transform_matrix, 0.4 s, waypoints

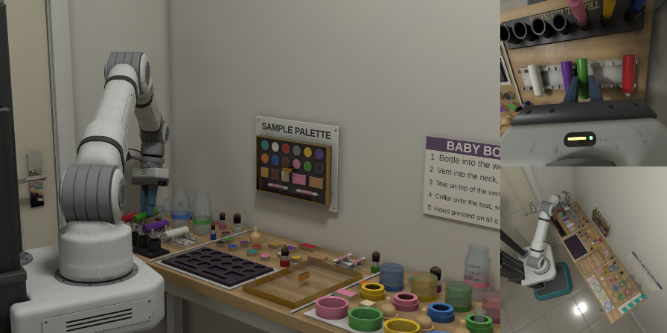R 372 508 56, -22 -22 -95, -27 95 -15, 18. Base. Camera -371 -1378 613, 48 85 -21, 87 -50 0
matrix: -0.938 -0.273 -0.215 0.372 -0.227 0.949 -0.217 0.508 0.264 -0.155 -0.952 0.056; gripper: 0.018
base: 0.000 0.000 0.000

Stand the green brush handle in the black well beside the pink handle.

matrix: -0.953 -0.196 0.229 0.352 -0.222 0.970 -0.094 0.487 -0.204 -0.140 -0.969 0.080; gripper: 0.000
